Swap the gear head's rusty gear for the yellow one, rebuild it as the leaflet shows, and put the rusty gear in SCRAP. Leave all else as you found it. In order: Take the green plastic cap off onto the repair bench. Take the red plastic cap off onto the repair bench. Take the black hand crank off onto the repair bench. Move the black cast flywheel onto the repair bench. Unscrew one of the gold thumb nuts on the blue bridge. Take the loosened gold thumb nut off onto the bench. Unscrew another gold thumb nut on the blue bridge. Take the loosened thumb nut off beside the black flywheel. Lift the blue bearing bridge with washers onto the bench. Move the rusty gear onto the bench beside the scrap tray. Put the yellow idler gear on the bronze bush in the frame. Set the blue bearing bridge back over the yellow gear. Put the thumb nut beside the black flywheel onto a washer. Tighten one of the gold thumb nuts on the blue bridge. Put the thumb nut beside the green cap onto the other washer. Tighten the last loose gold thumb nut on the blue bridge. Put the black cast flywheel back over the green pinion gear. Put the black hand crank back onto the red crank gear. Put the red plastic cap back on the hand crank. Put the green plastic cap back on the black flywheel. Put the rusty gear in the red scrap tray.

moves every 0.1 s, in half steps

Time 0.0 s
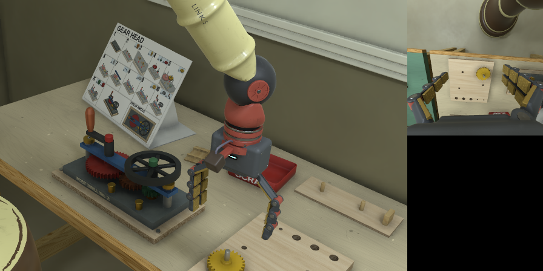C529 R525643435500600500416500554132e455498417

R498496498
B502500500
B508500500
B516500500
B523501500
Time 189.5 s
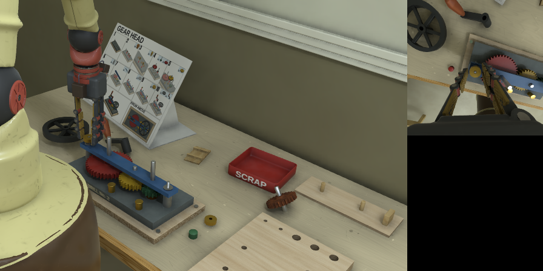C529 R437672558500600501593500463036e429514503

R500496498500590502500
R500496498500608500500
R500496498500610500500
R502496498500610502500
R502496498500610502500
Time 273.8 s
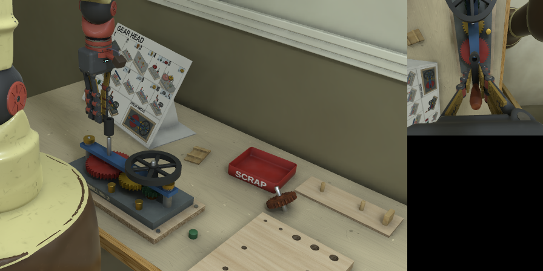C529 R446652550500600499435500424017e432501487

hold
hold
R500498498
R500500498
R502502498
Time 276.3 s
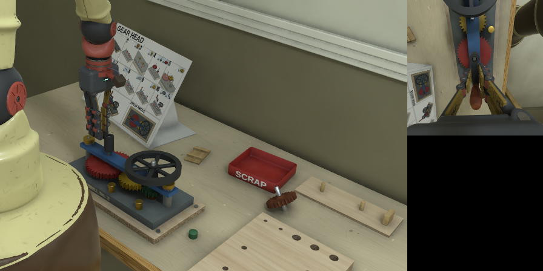C529 R446664550500600500435500424017e433508494

R502508498
R501508496
R501506496
R499506496
hold
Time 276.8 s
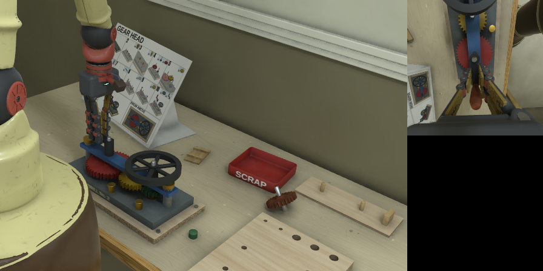C529 R446667550500600500435500424017e434510496

hold
hold
R501496496502502500525
hold
R502494498500500502500
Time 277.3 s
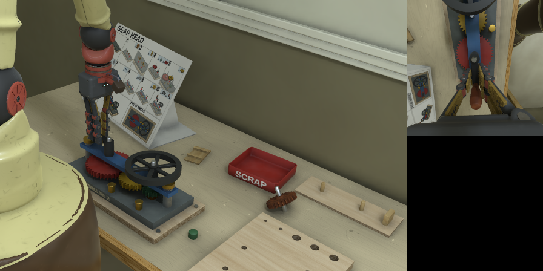C529 R446667550501600501435501424017e434510496

hold
R502492498500500500500
R499492496
R499484496
R500470498
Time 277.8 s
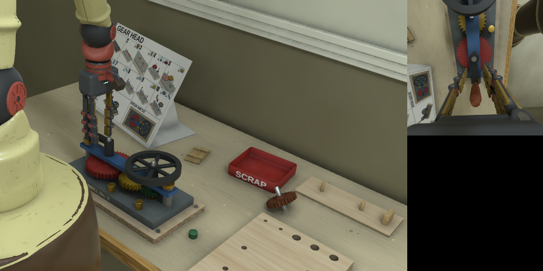C529 R446665550500600500435500424042e434509495

R500440500
R494412499
R480396504
R463400508
R439424520
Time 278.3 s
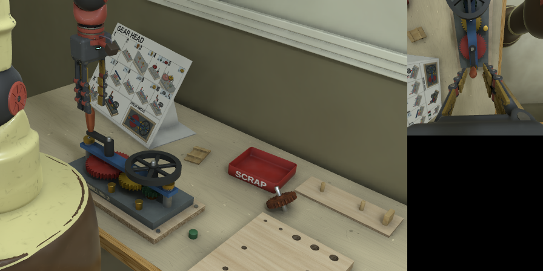C529 R440642552501600501435501424042e429497482

R416456527
R406498529
R409532531
R425566523
R442586515
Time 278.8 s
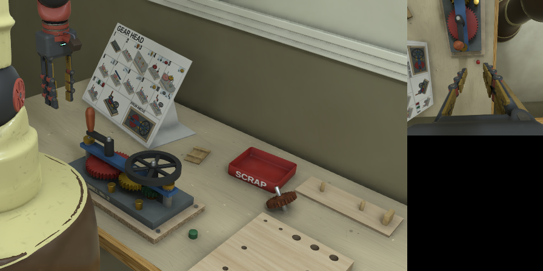C529 R417649560501600500435500424042e419500489

R459598507
R472602504
R482602500502498502500
R489598498
R496582499
